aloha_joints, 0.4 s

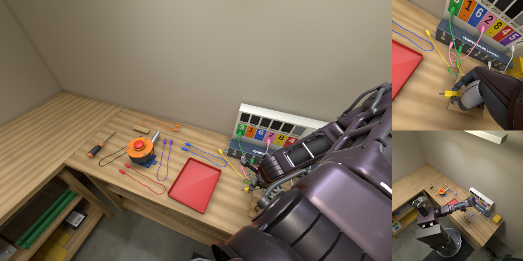R joints 6 102 -70 131 27 -44 147, 214 -368 136, -2 41 -91, 23 -89 -40, 2, tips 12 28 104, 17 48 106, 6 38 53, -9 36 47, -18 35 43. Torso joints 853. Base. Head -37 46. Camera 128 -37 728, 55 -42 -72, -60 -80 1
[0.107, 1.781, -1.224, 2.288, 0.478, -0.767, 2.572, 0.03, 0.012, 0.028, 0.104, 0.017, 0.048, 0.106, 0.006, 0.038, 0.053, -0.009, 0.036, 0.047, -0.018, 0.035, 0.043, 0.853, 0.000, 0.000, 0.000, -0.644, 0.803]

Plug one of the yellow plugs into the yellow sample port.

[0.101, 1.792, -1.228, 2.289, 0.497, -0.753, 2.581, 0.00, 0.017, 0.045, 0.098, 0.017, 0.028, 0.097, 0.006, 0.038, 0.053, -0.009, 0.036, 0.046, -0.018, 0.035, 0.043, 0.853, 0.000, 0.000, 0.000, -0.644, 0.803]
